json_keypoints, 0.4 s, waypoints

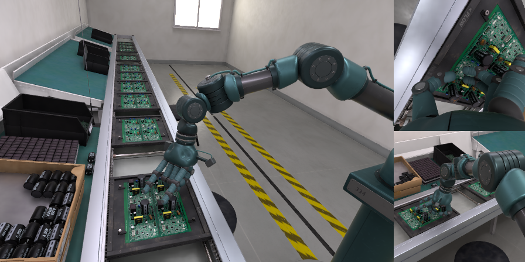R 746 -253 79, 18 18 -97, 84 49 25, 12, tips 0 -16 129, 35 103 129, 12 14 131, -12 14 131, -35 103 129. Camera 958 267 562, -40 -80 -45, -91 41 9
{"arm": {"points": [724.1, -274.7, 194.5, 732.7, -260.6, 74.6, 759.5, -244.9, 82.7], "thumb": [0.0, -16.3, 128.6], "index": [34.5, 102.6, 129.2], "middle": [11.5, 13.6, 130.7], "ring": [-11.5, 14.3, 130.6], "little": [-34.5, 102.6, 128.9]}}

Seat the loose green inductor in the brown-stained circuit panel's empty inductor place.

{"arm": {"points": [728.9, -274.3, 178.3, 737.2, -260.2, 58.4, 764.1, -244.4, 66.4], "thumb": [0.0, -17.0, 128.0], "index": [34.5, 102.3, 130.2], "middle": [11.5, 13.9, 130.9], "ring": [-11.5, 14.4, 130.5], "little": [-34.5, 102.7, 128.8]}}
